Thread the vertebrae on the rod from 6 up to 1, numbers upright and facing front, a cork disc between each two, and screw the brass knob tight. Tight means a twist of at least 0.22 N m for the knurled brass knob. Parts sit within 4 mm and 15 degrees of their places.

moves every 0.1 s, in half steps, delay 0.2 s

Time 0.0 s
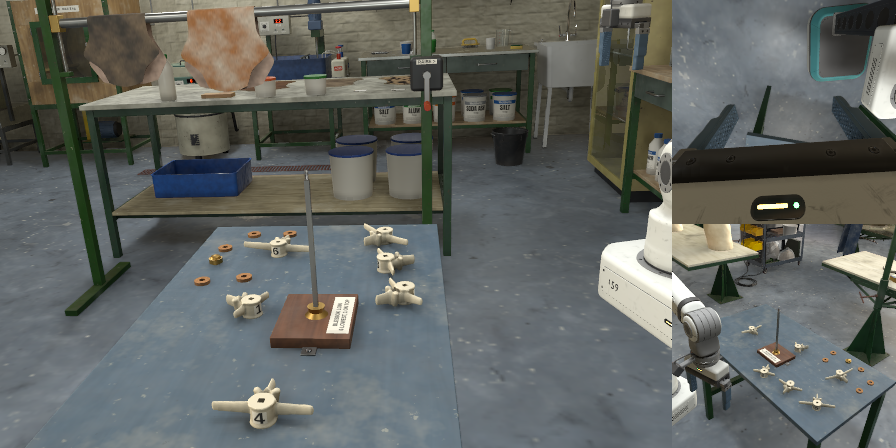C520 R660542594500600501519501402110e650474502

hold
B502500495
B508500482
B516499462
R498500500 B524499442
B529500427
B531499414
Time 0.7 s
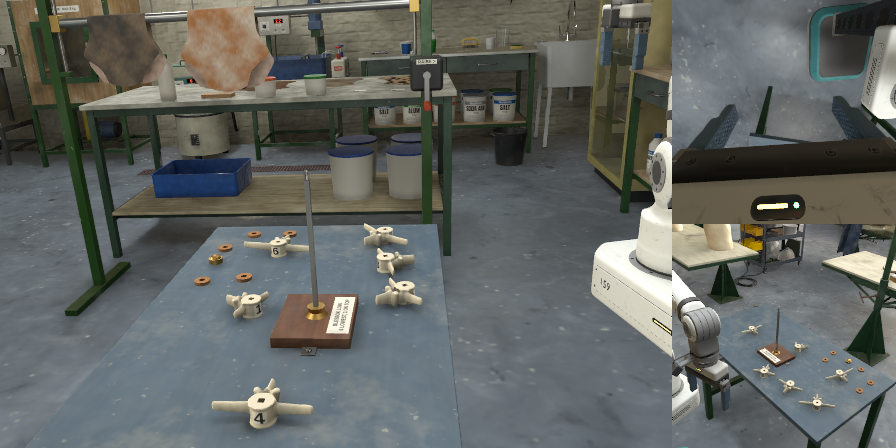C520 R660542594500600501515501401110e647474502

B531499407
B528500409
R504500499 B523500418
R502500500 B515500431
B507501451
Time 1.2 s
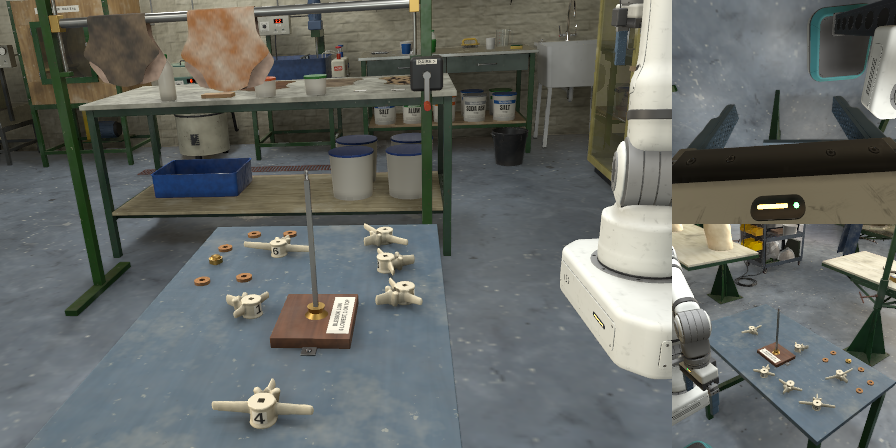C520 R666542591500600501495501400110e635474504

R502500498 B507500470
B517499483
R492500503 B529499489
R488498502 B539499490
B546499491
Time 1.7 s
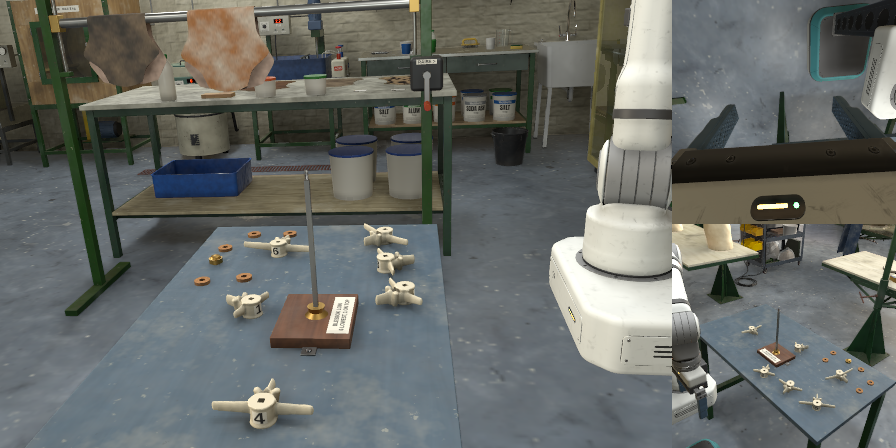C520 R669543590500600500487500401110e630474505

B549499491
B549499492
B544498492
B536498492
B524498494
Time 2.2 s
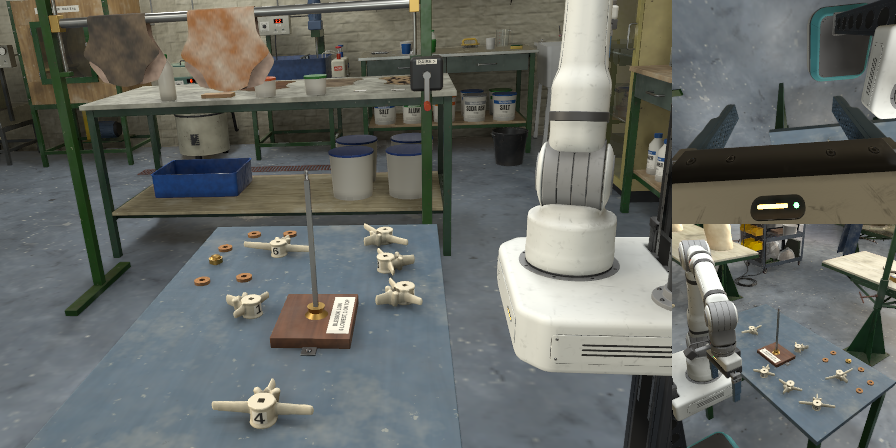C520 R644542593500600500486501401110e607474508

B512498496
hold
hold
hold
R498500500
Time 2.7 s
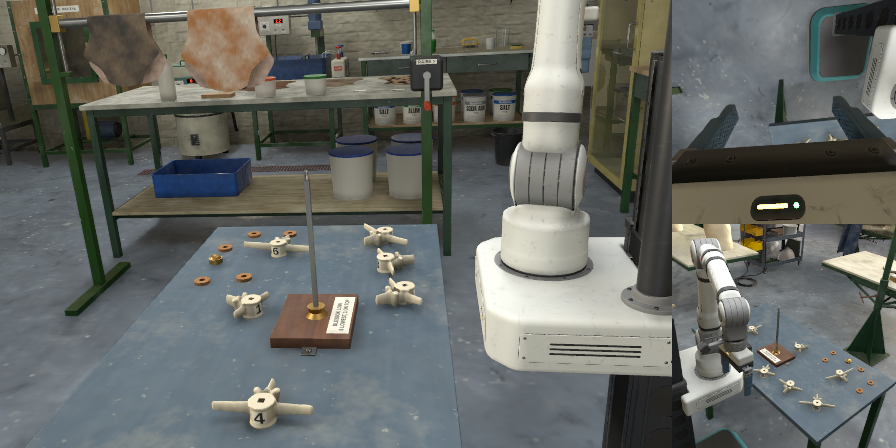C520 R637542594500600501485501401110e596474510

hold
hold
hold
R478510499500502500460 B500500500
R454524498500504500460
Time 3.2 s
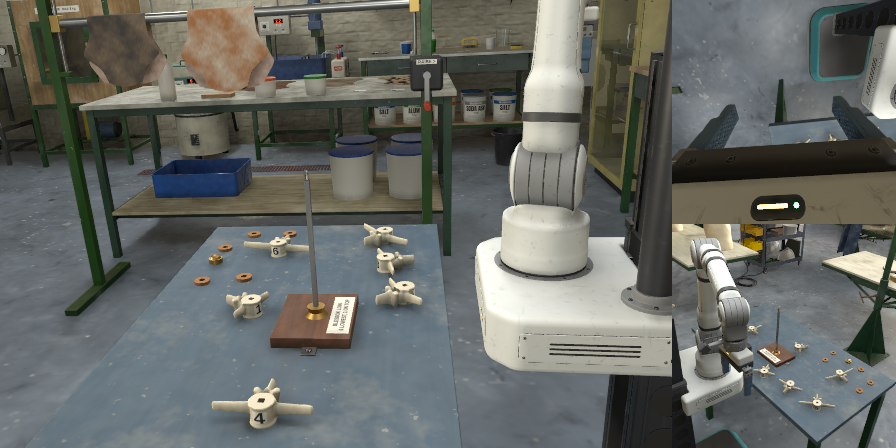C520 R637542594500600501485501401110e596474510

R420542496502514502460
R396554495501526506460
R388558496503542510460
R390556496502552512460
R394552497500562514460
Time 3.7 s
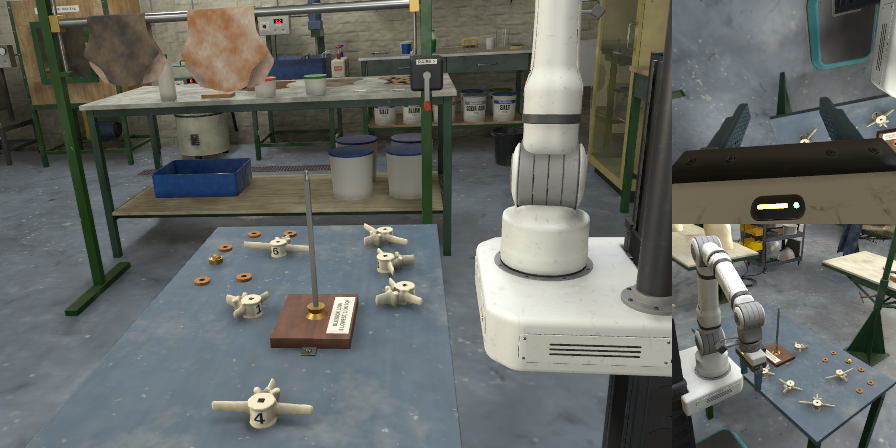C520 R618552593498600501472501404076e593474506

R398550495500568518500
R402548498497570520500
R404546496496570520500
R404548498494570519500
R404548498494570519500
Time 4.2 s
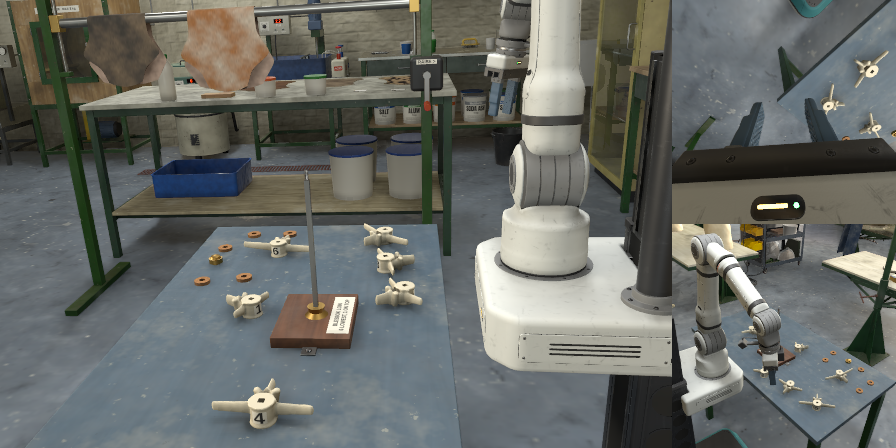C520 R591566592486599506424493435042e590473503

R402546498491568521500
R402546498489568523500
R402548498487570525500
R402548498487570525500
R402548498485568524500
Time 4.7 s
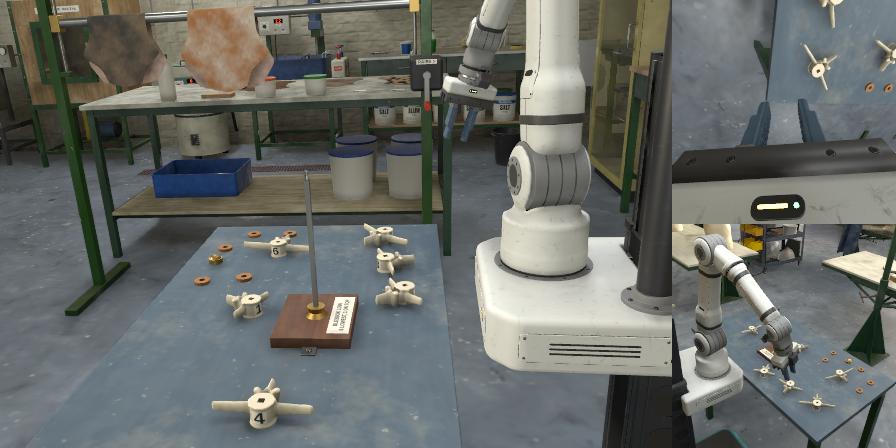C520 R566578592473596511404474492032e588474505

R402548498483566526500
R401548500480566528500
R402546498478566528500
R404546498476564527500
R404546498474562529500
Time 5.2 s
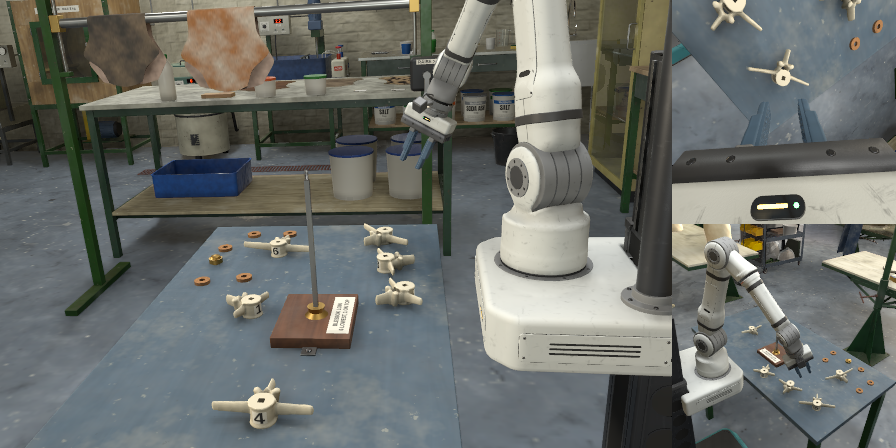C520 R540591591461590517426458552032e583475514

R405546500474560529500
R409544501474558527500
R411542499472554527500
R411542499472552529500
R411542501472552529500
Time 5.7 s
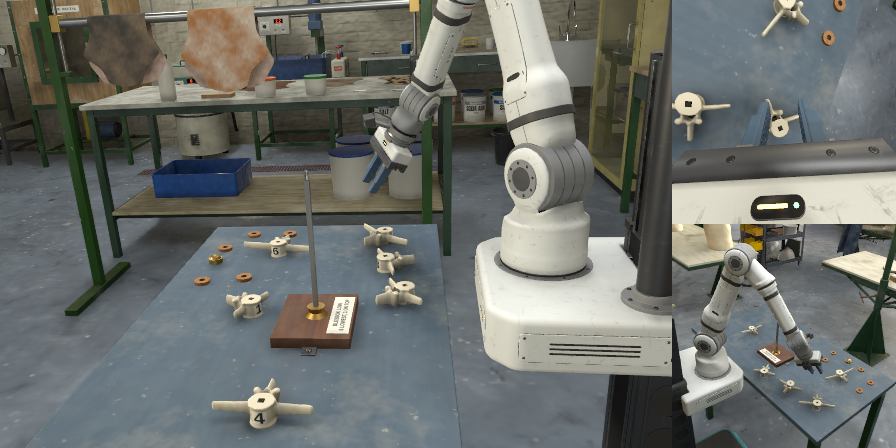C520 R515604590450584521475463590032e572480526

R409544501472552529500
R401548500472548527500
R393554501473542525500
R387560500479532522500
R391562500486522516500
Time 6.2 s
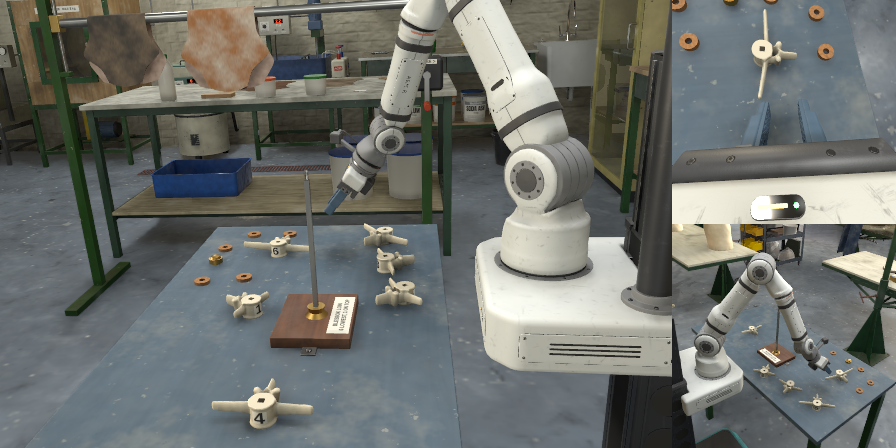C520 R494614589441577525521485597032e556489537

R417550500493512509500
R449534502
R480516501
hold
hold
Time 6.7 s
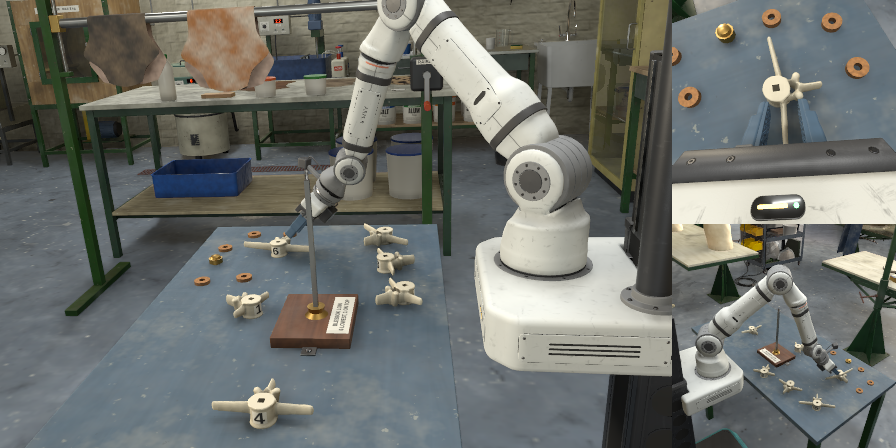C520 R470629589437573526538500592032e538502543

hold
hold
R502518498
R502534496
R502542498
R500536500500500500490
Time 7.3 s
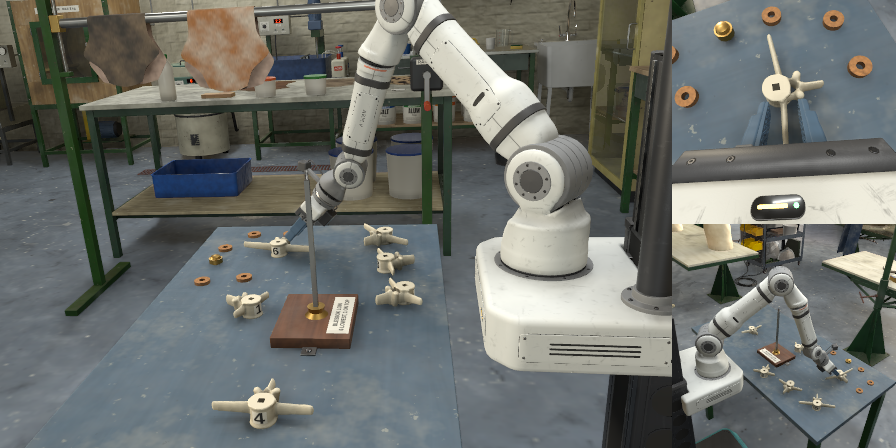C520 R470631589437573526538500592032e537504544

R502526500
R500516500
hold
R500502500
R500500500500500500479
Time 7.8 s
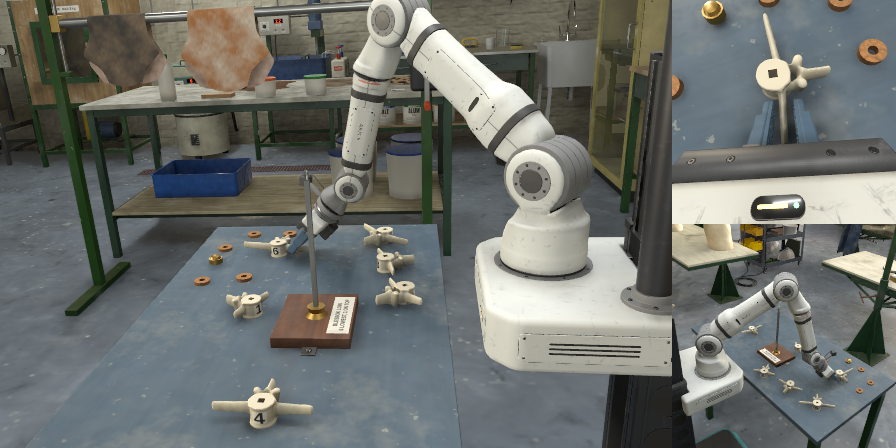C520 R470639589437573526538500592022e533509547

hold
hold
hold
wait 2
R500478498
R499452496500498500500
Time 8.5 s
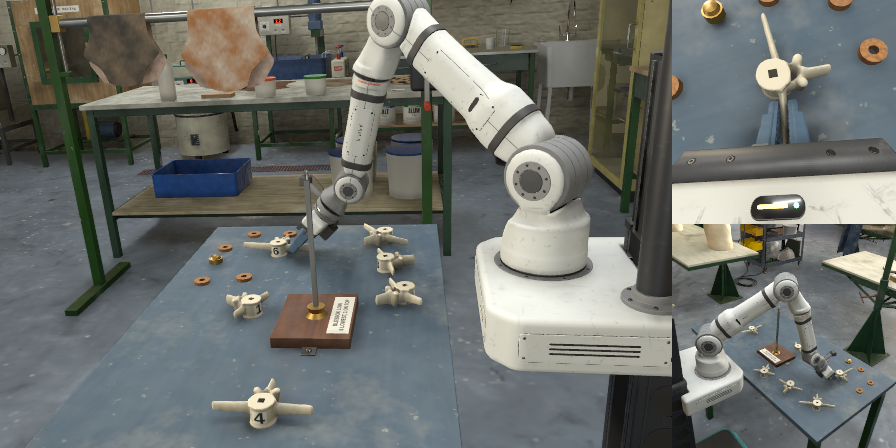C520 R470639589437573526538500592009e533510548

R496420481500490500500
R494404465500480500500
R492406453500468500500
R493418447498460500500
R495428441498452500500
